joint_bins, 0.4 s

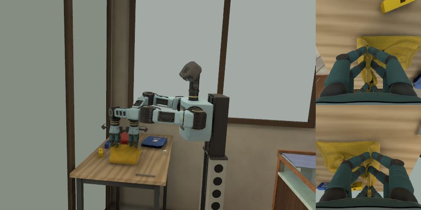R joints 98 24 -103 104 94 -82 -3, 422 -45 925, 0 -4 -100, 15 99 -4, 0, tips 18 -2 130, 19 14 130, -19 5 128, -19 -13 128. L joints 92 -9 -101 44 -80 82 -46, 547 -63 923, 0 -3 -100, -15 -99 3, 0, tips 19 6 131, 19 -10 132, -19 -8 131, -19 9 131. Torso joints 683. Base. Camera 356 1501 1450, -5 -99 -16, -100 5 4

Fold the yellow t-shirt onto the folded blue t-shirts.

125 114 131 118 129 128 127 0 128 128 128 128 128 128 128 128 128 128 128 128 131 152 127 159 127 125 140 0 128 128 128 128 128 128 128 128 128 128 128 128 128 130 119 123
